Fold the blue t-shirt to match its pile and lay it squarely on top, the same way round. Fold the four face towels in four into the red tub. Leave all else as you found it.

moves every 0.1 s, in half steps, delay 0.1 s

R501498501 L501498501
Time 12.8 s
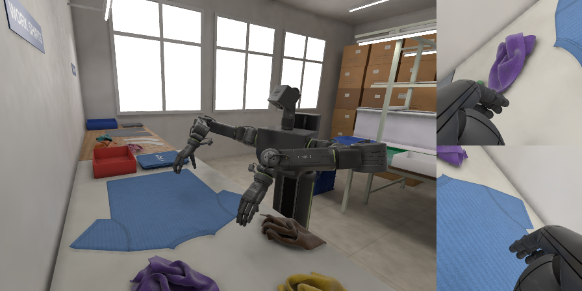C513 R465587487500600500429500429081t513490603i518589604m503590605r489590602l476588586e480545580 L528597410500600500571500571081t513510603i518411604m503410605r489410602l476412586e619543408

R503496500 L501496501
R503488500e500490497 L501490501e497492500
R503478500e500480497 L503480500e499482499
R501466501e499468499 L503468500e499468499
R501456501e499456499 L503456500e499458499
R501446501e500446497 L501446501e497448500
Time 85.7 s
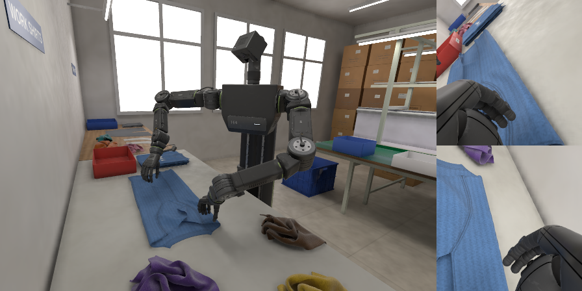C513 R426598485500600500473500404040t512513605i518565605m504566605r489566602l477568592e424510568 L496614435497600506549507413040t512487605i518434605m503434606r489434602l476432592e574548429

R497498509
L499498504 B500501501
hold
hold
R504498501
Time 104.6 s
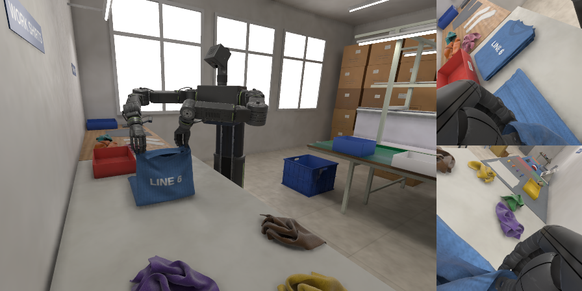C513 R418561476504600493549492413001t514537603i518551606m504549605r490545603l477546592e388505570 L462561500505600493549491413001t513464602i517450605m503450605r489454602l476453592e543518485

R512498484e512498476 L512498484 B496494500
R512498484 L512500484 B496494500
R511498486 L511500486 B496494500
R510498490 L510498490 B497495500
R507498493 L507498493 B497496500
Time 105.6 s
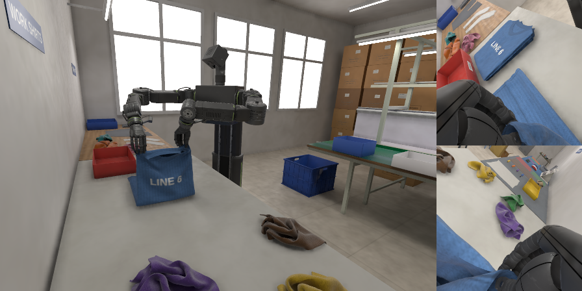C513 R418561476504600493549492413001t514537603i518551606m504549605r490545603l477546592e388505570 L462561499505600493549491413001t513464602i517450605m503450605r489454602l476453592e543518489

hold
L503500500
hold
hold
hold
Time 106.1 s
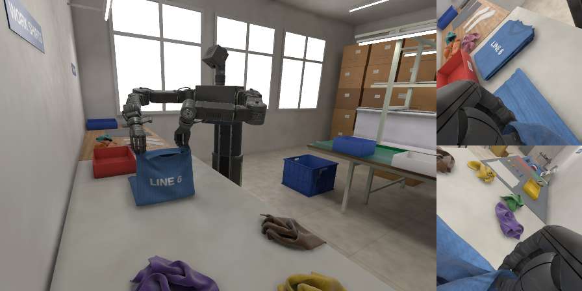C513 R418561476504600493549492413001t514537603i518551606m504549605r490545603l477546592e388505570 L462561499505600493549491413001t513464602i517450605m503450605r489454602l476453592e543518489

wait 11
R492502526 L491502524497500500500e487486499
R480506547499500499500 L480506547496500499500e477468498
R470514566 L469514567e465466499
R466522573497500497500 L466522573494500497500e459478502
R463532573 L465534571e455498507
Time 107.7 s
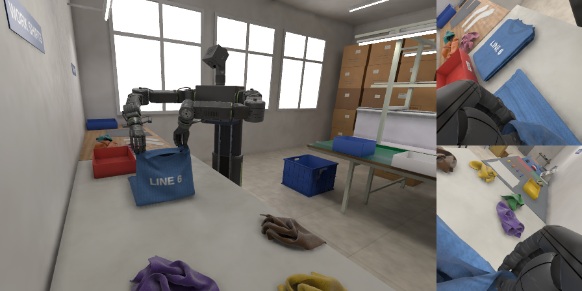C513 R415563482504600492549491413001t514537603i518551606m504549605r490545603l477546592e384506578 L459563506505599491549489413001t513464602i517450605m503450605r489454602l476453592e539513489

R466542570499500499500 L466542570494500497500
R468548569499500499500 L468548569
R468552569 L468552569496500499500
R466556567497500500500 L468556569496500499500
R467558566 L469558567496500499500e450536521
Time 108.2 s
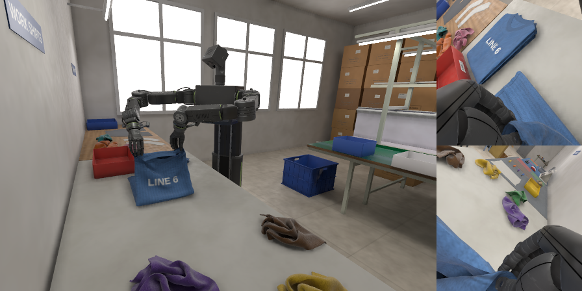C513 R407572496505599490549489413001t514537603i518551606m504549605r490545603l477546592e379511591 L452572520508599487549485414001t513464602i517451605m503450605r489454602l476453592e528516491

R469562564497500497500 L470562566496500499500e448542525
R469564564 L470564563496500499500
R470564563499500499500 L470564563496500499500
R469564561497500500500 L472564561496500499500
R472564559 L473564560496500499500
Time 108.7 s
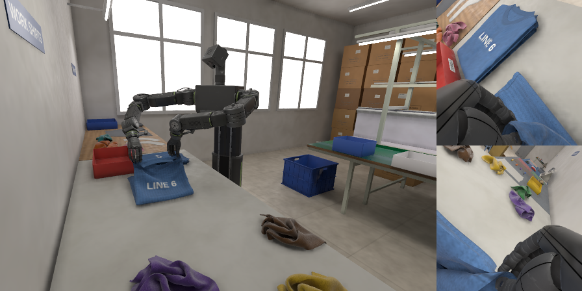C513 R400585509507599489549487414001t514537603i518551606m504549605r490545603l477546592e378516602 L445585533510598484548482414001t513464602i517451605m503450605r489454602l476453592e518524497

R472566559 L473566557496500499500
R474564556499500499500 L474566556494500500500e456544541
R476564554 L474564556494500500500e460560548
R474562553 L476562554496500499500e470574554
R476560551497500500500 L476560551496500499500e476580560
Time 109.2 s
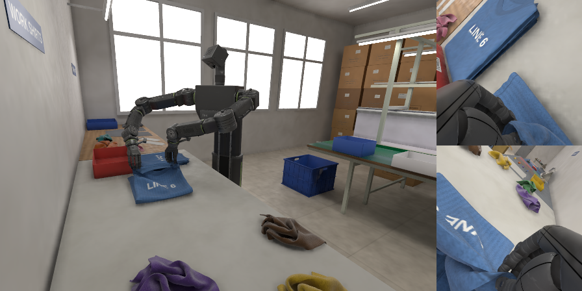C513 R394600522508599487549485414001t514537603i518551606m504549605r490545603l477546592e379523610 L438600545511597481548478415001t513464602i517451605m503450605r489454602l476453592e509534505

R477558550 L478558549e479576563
R478558549497500500500 L480558547496500499500e480568564
R478556546 L481556546e480560564
R481554543499500499500 L481554543496500499500e480554564
R481550540 L481550540e483550564
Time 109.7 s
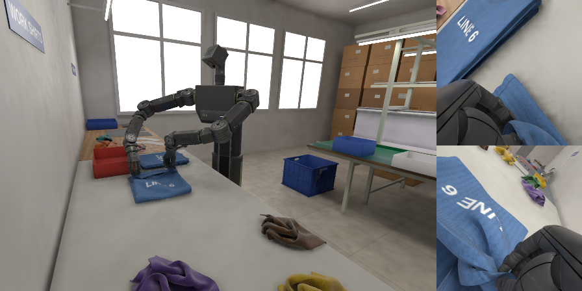C513 R389611530508599486549484414001t514537603i518551606m504549605r490545603l477546592e381528615 L434611553513597479548475416001t513464602i517451605m503450605r489454602l476453592e505548518

R484546537 L484546537497500500500e484544563
R489532526 L489530526e490530545
R495516514 L496516516
R499504504499500501500
R501500501
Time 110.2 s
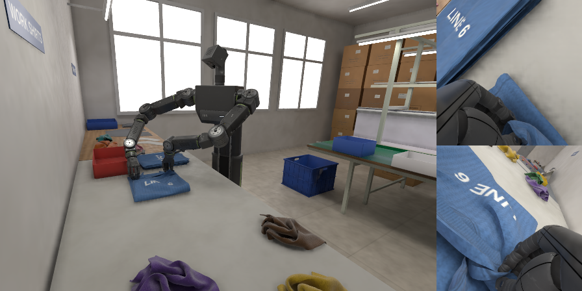C513 R386618536509599485549483414001t514537603i518551606m504549605r490545603l477546592e382532616 L431618559513597478547474416001t513464602i517451605m503450605r489454602l476453592e503554526

hold
hold
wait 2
R504498501 L504500498
hold
hold
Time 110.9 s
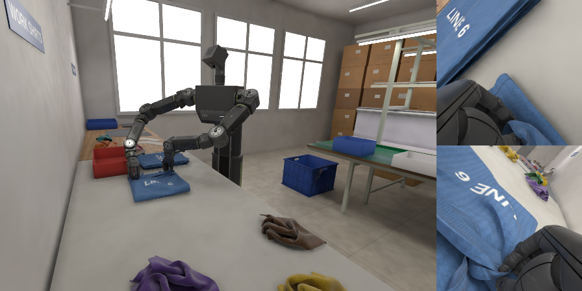C513 R386618536508598485549483414001t514537603i518551606m504549605r490545603l477546592e382532617 L431618559513597478547474416001t513464602i517451605m503450605r489454602l476453592e503554526

L504498501
hold
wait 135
R496494507 L502494507503500503500
R490490513 L500490514507500504500
R485490519 L498490520509500505500
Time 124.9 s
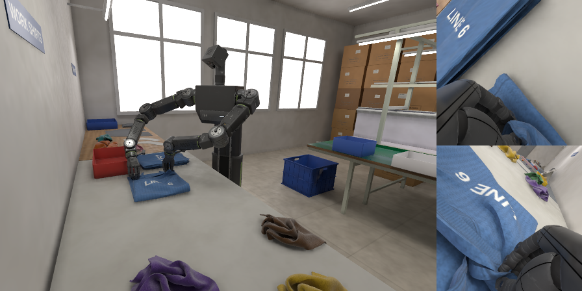C513 R385617537508599485549483414001t514537603i518551606m504549605r490545603l477546592e382531617 L431618560512597480548477415001t513464602i517451605m503450605r489454602l476453592e504554526

R485494522 L498494523510500507500
R486502520 L498502520510500507500
R490508516 L499508516510500507500
R493508510
L500504506
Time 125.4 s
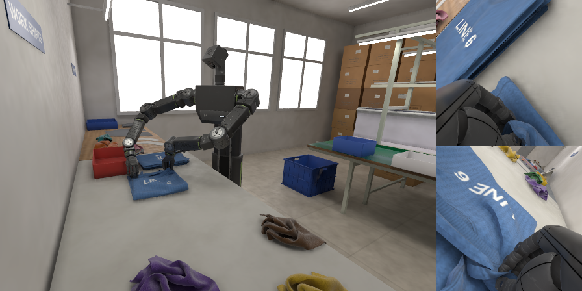C513 R383618540508598485549483414001t514537603i518551606m504549605r490545603l477546592e382531619 L430618563508599485548483414001t513464602i517451605m503450605r489454602l476453592e505556527

hold
L503500503
hold
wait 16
R501498501507500504500 L500498503506500503500
R500496503514500508500t500509496i499490497m500496498r500500499l500501500 L500498506511500505500t501491497i500507498m501504499r501500500
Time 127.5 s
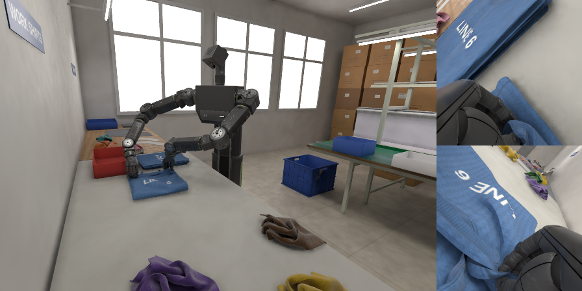C513 R383618540508599485549483414001t514537603i518551606m504549605r490545603l477546592e382531619 L430619564508599486548484414001t513464602i517450605m503450605r489454602l476453592e505556527

R497494506520500511500t499499499i499496498m500500499r500505499l500505500 L499498507516500510500t500501500i500502499m501500500r500496500l500496500
R497494509521500512500t498493501i499499499m500502500r500506499l500506500 L497498511516500510500t500508502i500499500m500498500r500494500l501495500
R495494514523500514500t498486502i500506500m500508501r500508499l500510500 L495498517517500511500t500514502i500493500m500493500r500492499l500490500
R493494519523500514500t498490502i500504501m500504501r500506500l500506500 L491498521517500511500t500510502i500496500m500497500r500496500l500495500
R489494523523500514500t499488501i500509500m500507500r500509500l500508500 L488500527519500510500t500513500i500493500m500494500r500493500l500492500
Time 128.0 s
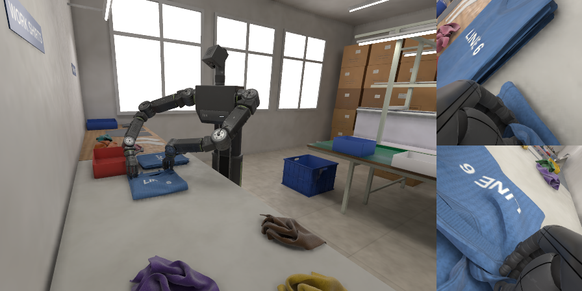C513 R381618543500600500549500413016t512525604i518554605m504554605r490553602l477555592e380526617 L428618567501600498549498413016t512474604i518446605m503445605r489447602l477445592e507559528

R488496524521500512500t500497500i500502500m500501500r500503501l500503500 L487500531517500508500t500508500i500498500m500499500r500497500l500497499
R486498526521500512500t500494500i500506500m500506500r500507500l500507500 L484498534516500510500t501512499i500493500m500494500r500493500l500493500
R488498527521500512500t501496500i500505500m500506500r500506500l500506500 L485498533516498510500t501510499i500494500m500494500r500494500l500494500
R492498520516500510500i500506500 L489498526511500508500t501504500e492500509
Ri500502500 Lt500498500e489486495
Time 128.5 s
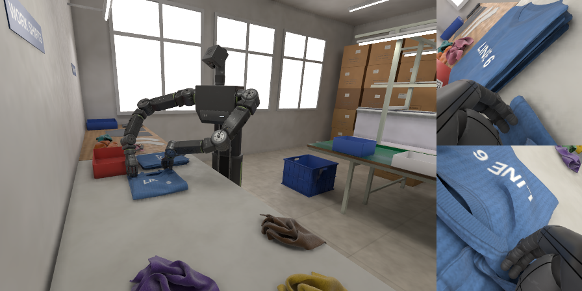C513 R378617548492599515549517414032t513518605i518562605m504561605r490562602l477563592e379523616 L424618573495599509549510413037t513488604i518439605m503439605r489438602l477437592e506561532

R499498507506500503500t500498500i500501500m500502500r500502500l500502500 L497500509503500503500t500498501i500497500m500497500r500497500l500497500e486480486
R496498513509500505500t500497500i500502500m500503500r499504500l500503500 L493500513507500504500e489488497
R493496519514500508500t500497500 L491496521510500507500t500501500i500497500m500497500r500497500l500496500e489496509
R489486523t500497500i500503500m500502500r499504500l500503500 L488484527509500505500t500501500e487494507
R491472521 L488470527e486488500
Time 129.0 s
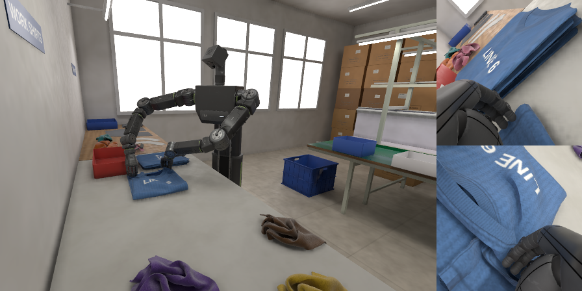C513 R376617551488597521548525416038t513514605i518565605m504565605r489567602l477567592e379522616 L422618576492599514548516414039t513486604i518435605m503435605r489435602l477432592e504558531

R495456517i500501500r500501500 L492454520
R497442511r501499500 L496442513
R500428506 L499430507
R503428503 L502430504
R504448501r500499500 L503450503
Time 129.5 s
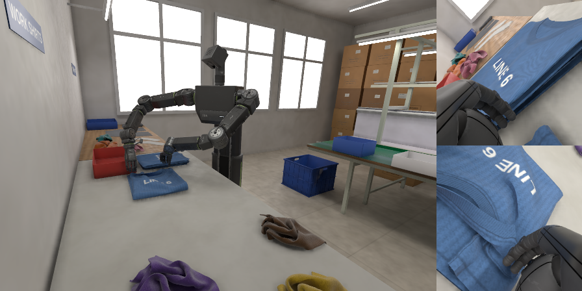C513 R375607553487597522548526416040t513513605i518566605m504565605r490567602l477568592e379516622 L421608579491599515548517414040t513487604i518435605m503435605r489434602l477432592e503554527

hold
R501490501
hold
hold
hold
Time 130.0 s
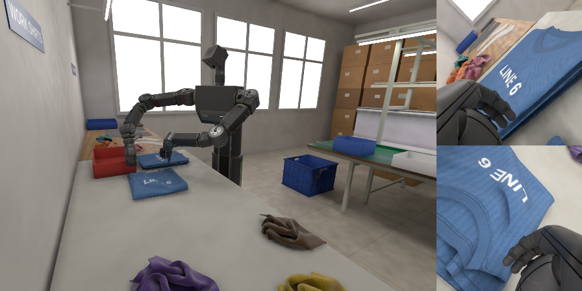C513 R375602553487597522548526416040t513513605i518566605m504565605r490566602l477568592e379515624 L421604579492599515548517414040t513487604i518435605m503435605r489434602l477432592e502553526

L504498501
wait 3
L501496501501498501500
L499488507507496501500e497496500
L493474516516494504500e497490494
L486458526526488508500e495484487
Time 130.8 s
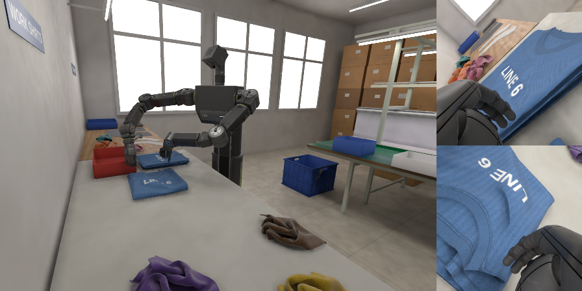C513 R375602553487597522548526416040t513513605i518566605m504565605r490566602l477568592e379515624 L420602580491598518550520416040t513487604i518435605m503435605r489434602l477432592e503553526

L481440534537482511500e497478480
L475422537548472510500e495472473
L471408533558464506500e497466469
L466400521565454501500e496460463
L463400504569442494500e498456462
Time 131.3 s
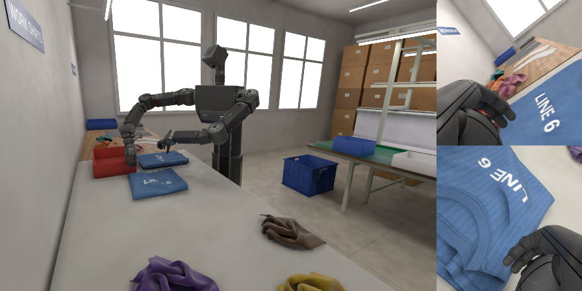C513 R375603553487597522548526416040t513513605i518566605m504565605r490566602l477568592e379515624 L414584588478584549565550443040t513487604i518435605m503435605r489434602l477432592e502547520

L460410481570430484500e501450459
L461432451567418473500e502444458
L463462420563408463500e503440459
L476498389553398451500e503436459
L497534361541390443500e503432462
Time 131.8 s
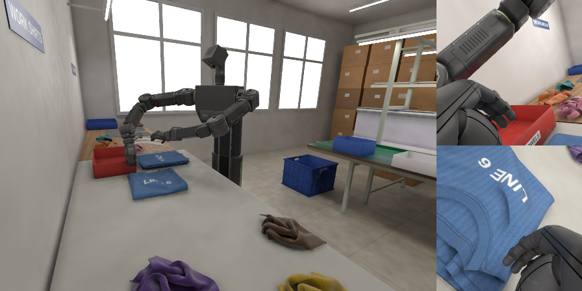C513 R375602553487597522548526416040t513513605i518566605m504565605r490566602l477568592e379515624 L406573578460566563588547506040t513487604i518435605m503435605r489434602l477432592e502535511

L526566340528386433500e505428463
L563588328513384426500e508426466
L601598322500386419500e505424472
L636592329488392420500e508428474
L662578340480402420500e505430480
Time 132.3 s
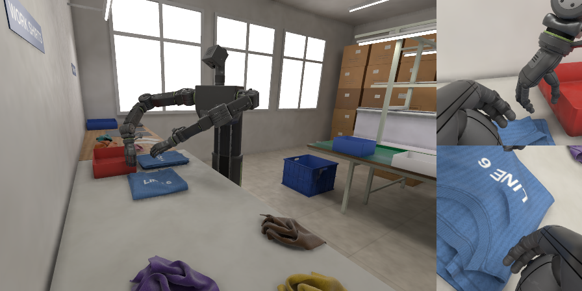C513 R375603553487597522548526416040t513513605i518566605m504565605r490566602l477568592e379515624 L417590543456583536565502576040t513487604i518435605m503435605r489434602l477432592e505521503

L674556359474414423500e508438483
L670534380474426428500e507444487
L655516408475440437500e505456491
L629502432478454448500e501464496
L595496456484468462500e497474500
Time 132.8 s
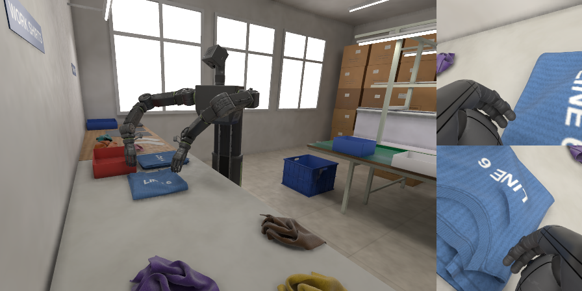C513 R375603553487597522548526416040t513513605i518566605m504565605r490566602l477568592e379515624 L453598517492600504516497599040t513487604i518435605m503435605r489434602l477432592e507510500

L559494473490480476500
hold
L511498497
hold
hold
